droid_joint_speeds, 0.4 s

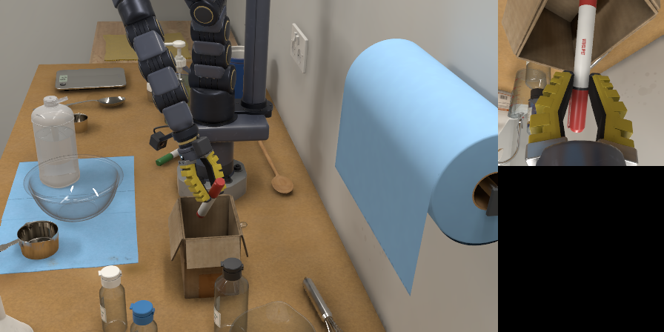R joints 21 6 23 34 -41 8 -32, 328 -40 192, 27 35 -90, -54 82 16, 13. Camera 1265 -138 748, -87 15 -48, 16 99 3

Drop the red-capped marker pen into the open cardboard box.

[0.05, 0.11, -0.09, 0.02, -0.05, -0.14, -0.04, 0.58]
